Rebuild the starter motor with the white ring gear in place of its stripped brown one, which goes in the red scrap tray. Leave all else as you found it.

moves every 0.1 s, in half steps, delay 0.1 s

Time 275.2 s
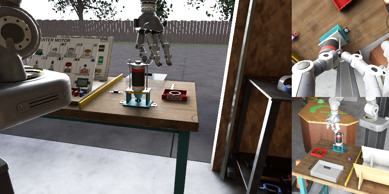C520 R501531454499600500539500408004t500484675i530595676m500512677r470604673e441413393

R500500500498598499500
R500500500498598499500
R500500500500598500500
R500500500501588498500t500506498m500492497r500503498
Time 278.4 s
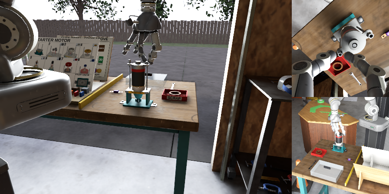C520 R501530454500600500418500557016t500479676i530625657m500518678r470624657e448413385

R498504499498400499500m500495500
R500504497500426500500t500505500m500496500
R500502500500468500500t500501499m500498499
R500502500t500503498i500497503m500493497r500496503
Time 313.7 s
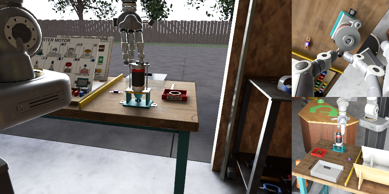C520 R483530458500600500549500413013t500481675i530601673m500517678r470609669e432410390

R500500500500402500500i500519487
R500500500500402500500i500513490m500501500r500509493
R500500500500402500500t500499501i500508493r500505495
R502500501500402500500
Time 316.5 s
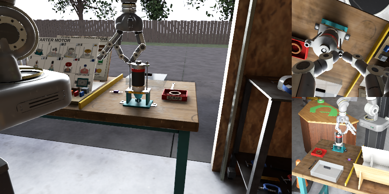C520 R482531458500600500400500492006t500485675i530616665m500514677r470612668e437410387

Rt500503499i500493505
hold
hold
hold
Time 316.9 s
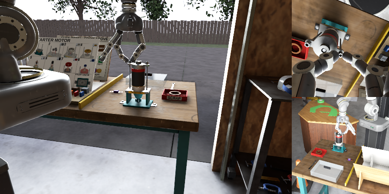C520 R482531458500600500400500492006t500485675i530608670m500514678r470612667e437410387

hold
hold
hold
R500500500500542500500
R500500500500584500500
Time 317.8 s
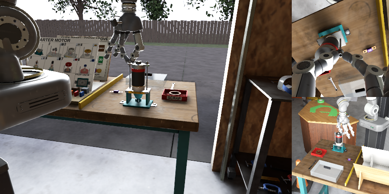C520 R482531458500600500438500579005t500485675i530605672m500513677r470610669e436410387

R500500503500598500500t500508497i500495503m500489496r500497502
R502500501500598500500i500494503m500489495r500496502
R502502501500598500500i500497501
R502500501500598500500i500498501m500490496r500497502
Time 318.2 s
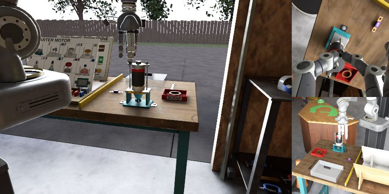C520 R482531458500600500510500600004t500485675i530600674m500513677r470605671e435410388

R502500501500598500500i500497501r500495503
R502502501500598500500
R502500501501598498500i500497501r500498501
R502500501501598498500i500497501r500499500
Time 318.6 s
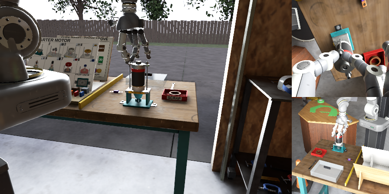C520 R482531458500600500569500572004t500485675i530596675m500513677r470601674e434410389

R502500501500598500500
R502502501500598500500r500498501
R502502501501598498500m500491496r500497501
R503500500501598498500
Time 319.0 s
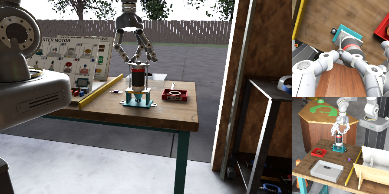C520 R482531458500600500600500495004t500485675i530594676m500513677r470599675e433410389

R503500500500596500500
R503500500500598500500r500496501
R503500500500598500500
R503500500501598498500
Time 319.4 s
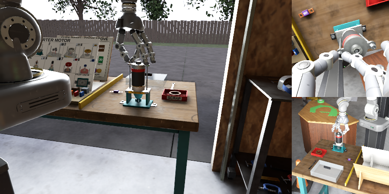C520 R482531458500600500576500435004t500485675i530594676m500513677r470595676e433410390

R503502500501598498500
R501500498500598500500
R503500500500598500500
R503502500500598500500
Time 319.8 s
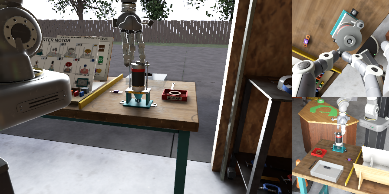C520 R482531458500600500510500401004t500485675i530594676m500513677r470594676e432410390

R501500498500598500500
R501498498498578499500t500504498m500494498
R501496498498538499500t500501500m500499500
R501496498500490500500t500499500m500501500
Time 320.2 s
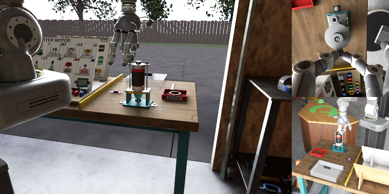C520 R482530458500600500458500409005t500485675i530594676m500514678r470594676e431410390

R501498498500442500500t500497500m500503500
R501500498500412500500t500496500m500504500
R500500500500402500500m500503500
R500500500500402500500t500497500i500504498r500504498
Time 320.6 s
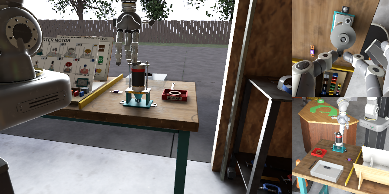C520 R482530457500600500523500403012t500481676i530594676m500517678r470594676e431410390

R502500501500402500500i500515492m500501500r500516492
R502500501500400500500t500498500i500520489m500501500r500520489
R500500500500402500500i500519488m500501500r500516490
R500498500500402500500i500514490r500514490
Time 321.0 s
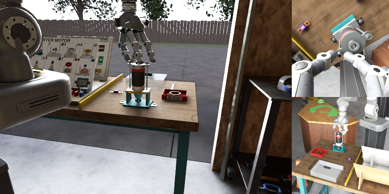C520 R483530458500600500584500445015t500480676i530615665m500518678r470614665e432410389

R500498500500402500500i500510492m500501500r500510493
R502500501500402500500i500507495m500501501r500507495
R502502501499402502500m500503501r500504497
R502502501499402502500
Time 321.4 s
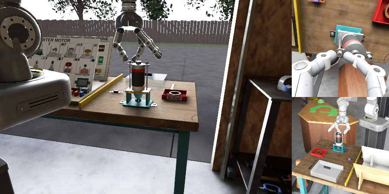C520 R483530458500600500600500509015t500479676i530624658m500518678r470623659e433410389

R500500500500402500500m500503501
R498500499500404500500m500501500
R497500500500404500500i500500499
R499500502500402500500i500501499m500499500r500500499
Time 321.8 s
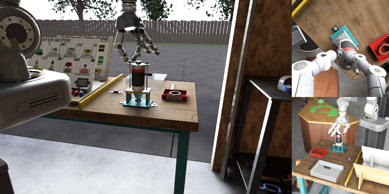C520 R482530458500600500567500574017t500479676i530623658m500520678r470624658e434410389

R500498500500402500500
R500498500500402500500r500502498
R500500500500402500500r500503497
R500502500500402500500r500503497
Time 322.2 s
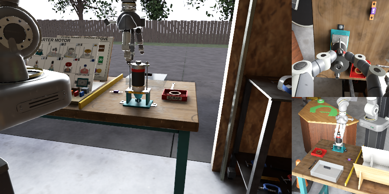C520 R482530458500600500497500600016t500479676i530625657m500519678r470621660e434410388

R500500500500402500500r500505496
R500500500500402500500r500503497
R498500499500404500500
R498500499498404499500r500504496
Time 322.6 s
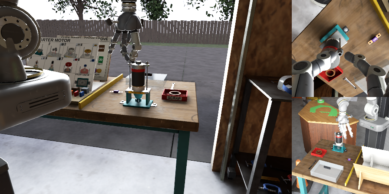C520 R482530458500600500429500570016t500479676i530625657m500519678r470620661e435410387

R500500500498402499500t500504500m500495500r500504496e509500495
R503502500500402500500
R506504499500406500500t500503501m500495500
R500504500500436500500t500499500m500498499
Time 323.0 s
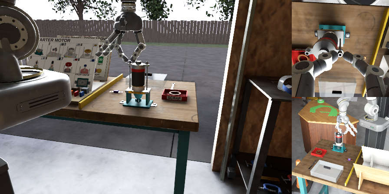C520 R482531458500600500400500497007t500484675i530625657m500515678r470620661e436410387

R500502500500476500500t500502499i500496503m500493497r500503497
R500502500t500506497i500493506m500488495r500499501
Rt500508497i500493506m500487495r500495504
R500500500500504500500t500508497i500492506r500494505
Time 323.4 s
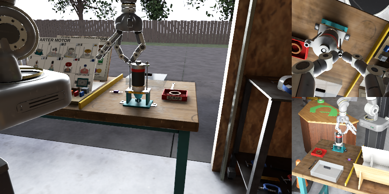C520 R482531458500600500400500492004t500485675i530619661m500512677r470617664e436410387

R502500501500534500500i500492506r500493505
R502500501500574500500i500492506r500494504
R502500501500594500500i500492505
R502500501500598500500i500492505
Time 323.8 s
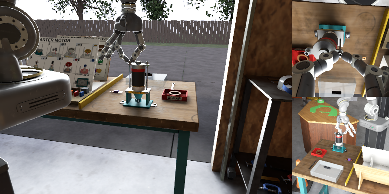C520 R482531458500600500408500538004t500485675i530610669m500512677r470606672e436410387

R502500501500598500500i500492505r500502498
R502500501500598500500i500492505
R502500501500598500500
R502500501500598500500
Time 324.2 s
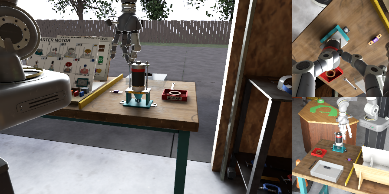C520 R482531458500600500468500595004t500485675i530600675m500512677r470602674e435410388

R502500501500598500500
R502500501500598500500
R503500500500598500500
R501500498501598498500
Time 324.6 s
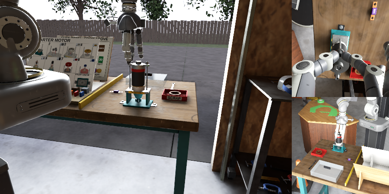C520 R482531458500600500542500591003t500485675i530599675m500512677r470602674e435410389

R500502500501598498500
R500502500500598500500
R502500501500598500500
R503500500500598500500
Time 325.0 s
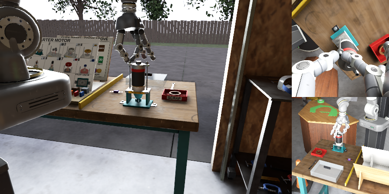C520 R482531458500600499593500536003t500485675i530599675m500511677r470602674e434410389

R500500500500598500500
R500502500500598500500t500505499i500501499m500496499r500507495
R500502500501598498500t500504499i500504497m500498500r500510493
R500502500501598498500i500506496m500498499r500512492
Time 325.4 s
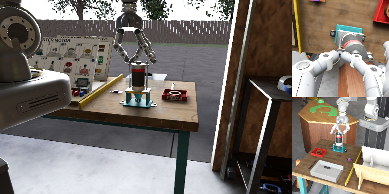C520 R482531458500600500593500462004t500485675i530601673m500512678r470604673e433410389

R501502498500598500500i500507496r500512492
R502502501500596500500i500506497m500496498r500510493
R502502501500598500500i500504498m500496499
R501502498500598500500i500502498
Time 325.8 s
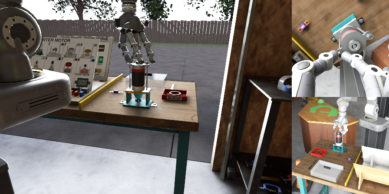C520 R482531458500600500541500409005t500485675i530608670m500513678r470613667e432410390

R501502498500598500500i500501499
R500502500500598500500
R500502500498598499500
R500500500498584499500t500502499m500497499
